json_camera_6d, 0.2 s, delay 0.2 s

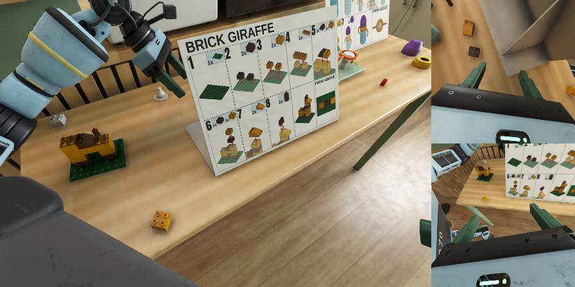R 204 33 183, -64 -2 77, 63 -59 51, 110. L -86 -155 533, 57 55 61, -5 76 -64, 72. Base. Camera 436, 0 -65 -76
{"right": {"position": [0.204, 0.033, 0.183], "rotation": [-0.443, -0.809, -0.387, 0.630, -0.588, 0.507], "gripper": 0.110}, "left": {"position": [-0.086, -0.155, 0.533], "rotation": [0.821, -0.336, -0.462, -0.048, 0.765, -0.643], "gripper": 0.072}, "base": [0.000, 0.000, 0.000]}

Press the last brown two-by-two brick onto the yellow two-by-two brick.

{"right": {"position": [0.204, 0.033, 0.183], "rotation": [-0.442, -0.808, -0.388, 0.630, -0.588, 0.507], "gripper": 0.110}, "left": {"position": [-0.048, -0.191, 0.605], "rotation": [0.771, -0.388, -0.505, -0.037, 0.764, -0.644], "gripper": 0.072}, "base": [0.000, 0.000, 0.000]}
